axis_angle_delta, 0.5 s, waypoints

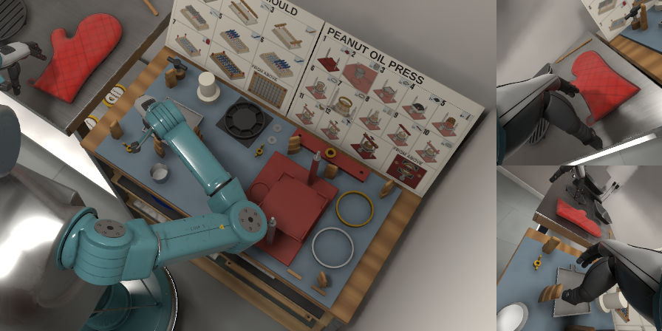R 417 -84 120, 1 1 -100, 57 82 2, 65, tips 15 8 124, 21 87 125, 4 89 125. L 415 282 122, 0 0 -100, -100 0 0, 96, tips 15 12 123, 21 -106 124, 4 -106 125. Base. Camera -57 -578 1387, 34 16 -92, 42 -91 -1

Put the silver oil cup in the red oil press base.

right position: -7.6 -4.8 -2.0; rotation: 0.01 0.01 1.00 36.6; gripper: 6.2; thumb: 0.0 0.0 0.0; index: 0.0 -0.2 0.0; middle: 0.0 -0.3 0.0
left position: 0.0 0.0 0.0; thumb: 0.0 0.0 0.0; middle: 0.0 0.0 0.0
base: 0.0 0.0 0.0
